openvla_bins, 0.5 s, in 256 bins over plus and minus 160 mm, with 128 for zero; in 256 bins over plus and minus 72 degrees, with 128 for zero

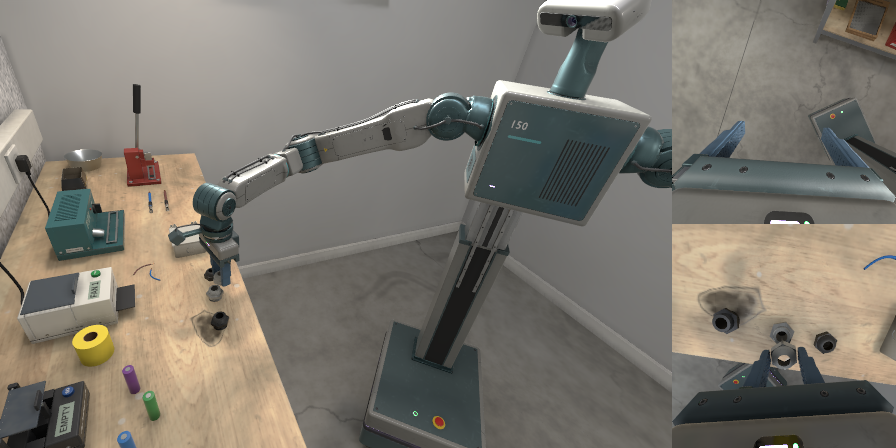R -284 127 827, -12 84 54, -66 -47 58, 38. L 746 217 536, -26 91 33, -67 -42 62, 110. Camera 644, 12 -84 -53

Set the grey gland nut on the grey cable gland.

118 140 124 128 128 128 55 128 128 128 128 128 128 255
